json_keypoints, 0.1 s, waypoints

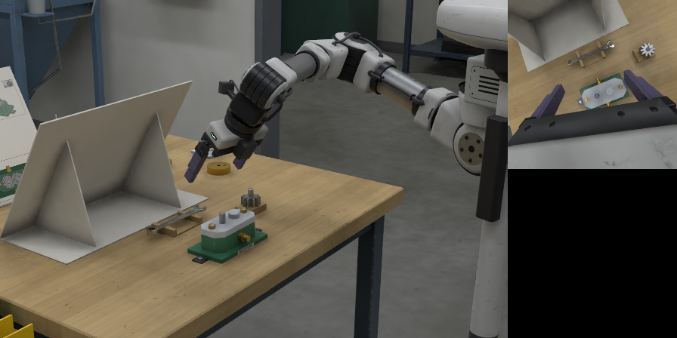R 595 365 158, 57 2 -82, 3 -100 -1, 110. Base. Camera -591 1314 683, 71 -62 -33, -66 -75 0
{"arm": {"points": [526.5, 362.3, 256.3, 593.2, 430.2, 158.5, 596.6, 300.3, 156.9]}, "base": [0.0, 0.0, 0.000]}

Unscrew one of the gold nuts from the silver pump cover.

{"arm": {"points": [535.4, 359.4, 253.4, 599.0, 398.4, 149.2, 589.5, 308.9, 148.7]}, "base": [-0.7, -0.2, 0.000]}
